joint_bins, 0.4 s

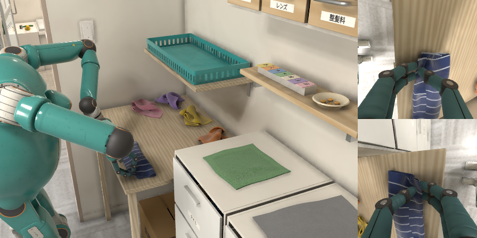R joints 67 49 -88 126 36 -80 -81, 375 -124 33, 40 -1 -92, -92 -1 -40, 4, tips 0 -11 145, 12 10 146, -12 10 146. L joints 91 42 -113 126 -140 67 122, 368 110 33, 40 1 -92, 92 1 40, 0, tips 0 10 145, 12 -8 146, -12 -8 146. Torso joints 485. Base. Camera 87 -1371 868, 34 84 -43, 92 -39 -3

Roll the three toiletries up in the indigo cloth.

131 130 133 122 153 135 117 39 128 124 128 128 131 128 128 131 128 135 131 127 123 152 111 114 34 128 134 128 128 122 128 128 122 128 128 128 128 128
